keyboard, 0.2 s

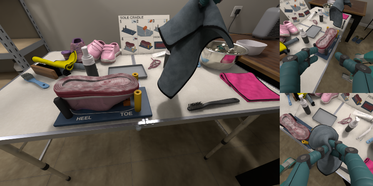R 138 -1 298, -37 85 38, 70 -1 71, 0, tips 0 -2 145, 12 11 150, -12 16 143. L -334 23 138, 68 58 45, 54 1 -84, 40, tips 0 29 146, 12 -28 147, -12 -28 146. Base. Head -6 41. Camera 296, 0 66 75, 100 0 0

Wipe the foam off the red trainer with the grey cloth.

R> a45 r7 s15 k1 q4 l1
